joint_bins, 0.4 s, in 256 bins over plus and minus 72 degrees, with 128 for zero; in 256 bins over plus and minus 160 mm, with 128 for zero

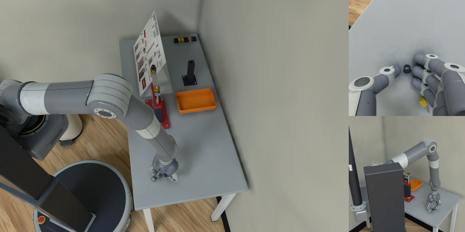R joints 80 62 10 103 -35 20 -130, 214 -477 764, 0 0 -100, 20 98 0, 23, tips 0 -24 176, 30 22 178, 0 22 178, -30 21 178. Torso joints 874. Base. Camera -208 -671 1981, 51 20 -84, 40 -92 3

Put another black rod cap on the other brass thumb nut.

128 128 128 128 128 128 128 0 128 132 128 128 124 128 128 124 128 128 124 128 128 128 128 128
